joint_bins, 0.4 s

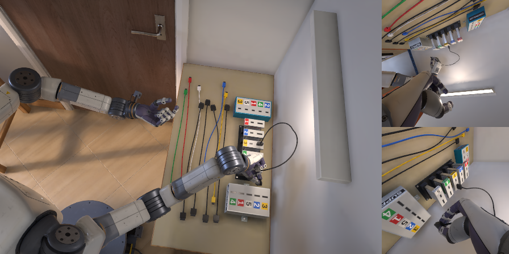R joints 41 16 28 86 -18 -89 -75, 567 -599 974, -16 -75 -64, 89 17 -42, 3, tips 16 34 124, 22 53 125, 9 52 125, -10 43 56, -22 42 51. L joints 77 7 -106 72 -106 -36 31, 613 -209 1088, 40 -53 75, 7 83 55, 11, tips 15 -29 124, 15 -65 126, 6 -44 74, -10 -40 66, -21 -39 59. Torso joints 701. Base. Camera 207 -480 2000, 37 17 -91, 50 -86 4

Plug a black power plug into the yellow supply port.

133 133 146 120 150 125 120 0 128 128 128 128 128 128 128 128 128 128 128 128 128 128 128 128 128 128 128 128 128 128 26 128 128 128 128 128 128 128 128 128 128 128 128 128 128 128 128 128 128 128
